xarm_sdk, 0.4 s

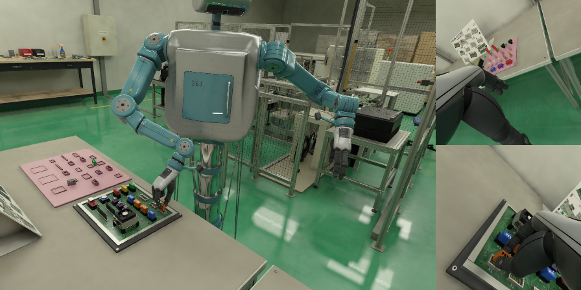R 375 -85 39, 6 -3 -100, 84 -54 6, 0, tips 15 36 124, 16 58 125, 7 45 62. L 256 491 229, 0 0 -100, -100 0 0, 96, tips 15 12 123, 21 -106 124, 4 -106 125. Base. Camera 1145 243 622, -91 -16 -38, -20 98 6
right.set_servo_cartesian([375.3, -85.4, 39.0, 176.3, -0.1, 57.5])
right.set_gripper_position(2)
right.move_thumb(15.0, 35.9, 124.3)
right.move_index(15.9, 57.5, 125.3)
right.move_middle(6.6, 44.8, 62.5)
left.set_servo_cartesian([256.2, 491.4, 229.3, 180.0, -0.1, -90.0])
left.set_gripper_position(850)
left.move_thumb(15.2, 12.0, 123.1)
left.move_index(21.2, -105.6, 124.2)
left.move_middle(4.1, -106.2, 125.3)
base.move(0.0, 0.0, 0.0)

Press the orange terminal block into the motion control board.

right.set_servo_cartesian([374.4, -84.3, 33.4, 176.8, -0.3, 57.5])
right.set_gripper_position(0)
right.move_thumb(15.9, 48.9, 120.0)
right.move_index(17.8, 45.4, 121.1)
right.move_middle(6.6, 44.8, 62.3)
